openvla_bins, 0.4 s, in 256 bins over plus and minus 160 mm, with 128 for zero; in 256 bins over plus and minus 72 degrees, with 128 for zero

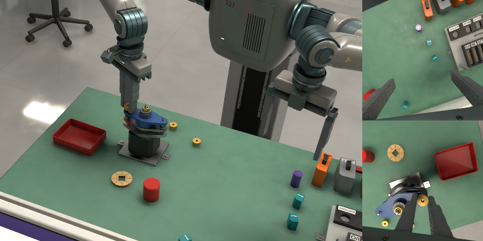R -148 -44 1498, -8 78 62, -66 -50 55, 25. L 257 50 1243, -8 78 61, 83 40 -40, 128. Camera 1051, 8 -78 -62

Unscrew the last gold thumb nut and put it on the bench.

129 128 128 135 59 74 0 128 128 128 128 128 128 255
